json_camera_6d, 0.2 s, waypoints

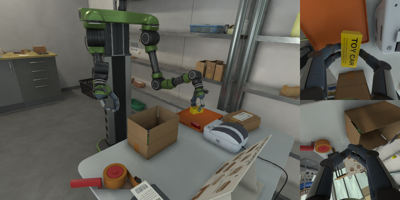R -192 50 918, 53 83 16, 68 -54 50, 0, tips 0 -4 145, 12 4 146, -12 6 146. L 341 58 1220, -3 92 39, 40 37 -84, 37, tips 0 27 145, 12 -27 147, -12 -27 147. Base. Camera 666, 4 -92 -39
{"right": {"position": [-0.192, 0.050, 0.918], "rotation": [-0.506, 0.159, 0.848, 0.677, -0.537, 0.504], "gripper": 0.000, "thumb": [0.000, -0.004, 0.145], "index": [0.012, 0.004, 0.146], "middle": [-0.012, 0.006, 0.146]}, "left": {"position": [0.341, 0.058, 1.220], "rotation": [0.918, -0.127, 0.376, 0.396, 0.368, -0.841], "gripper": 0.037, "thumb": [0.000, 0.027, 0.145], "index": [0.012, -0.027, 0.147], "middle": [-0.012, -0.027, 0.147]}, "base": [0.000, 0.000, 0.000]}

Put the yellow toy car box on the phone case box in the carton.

{"right": {"position": [-0.192, 0.050, 0.918], "rotation": [-0.506, 0.159, 0.848, 0.676, -0.537, 0.504], "gripper": 0.000, "thumb": [0.000, -0.003, 0.144], "index": [0.012, 0.002, 0.145], "middle": [-0.012, 0.006, 0.146]}, "left": {"position": [0.286, 0.031, 1.171], "rotation": [0.981, -0.037, 0.188, 0.188, 0.390, -0.902], "gripper": 0.023, "thumb": [0.000, 0.019, 0.143], "index": [0.012, -0.020, 0.145], "middle": [-0.012, -0.020, 0.145]}, "base": [0.000, 0.000, 0.000]}
